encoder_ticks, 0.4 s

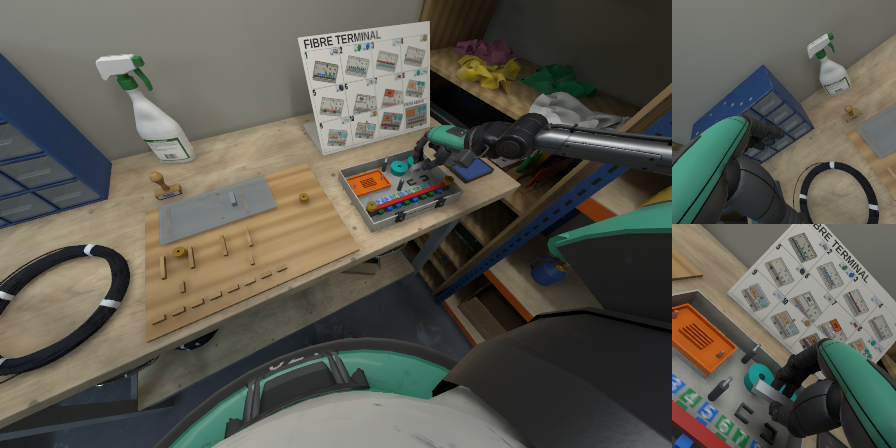R joints 66 96 -82 115 69 -20 16, 472 -389 977, 27 4 -96, 93 26 27, 9, tips 15 35 124, 24 59 125, 6 58 125, -10 41 59, -21 40 54. L joints 93 86 -41 117 89 -105 37, 361 378 1301, 0 -1 -100, -99 -16 0, 96, tips 15 12 123, 21 -106 124, 4 -106 125, -13 -107 122, -28 -104 102. Torso joints 318. Base. Head -18 52. Camera 95 -23 1363, 54 -19 -82, -30 -95 2
2802,3143,1111,3355,2837,1822,2227,9,15,35,124,24,59,125,6,58,125,-10,41,59,-21,40,54,3112,3025,1587,3374,3059,848,2464,96,15,12,123,21,-106,124,4,-106,125,-13,-107,122,-28,-104,102,318,0,0,2048,1848,2639

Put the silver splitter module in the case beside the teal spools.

2797,3126,1051,3346,2528,1843,2546,0,16,43,122,23,55,124,6,54,124,-10,42,58,-21,41,52,3112,3027,1587,3375,3060,849,2464,96,15,12,123,21,-106,124,4,-106,125,-13,-107,122,-28,-104,102,318,0,0,2048,1848,2639
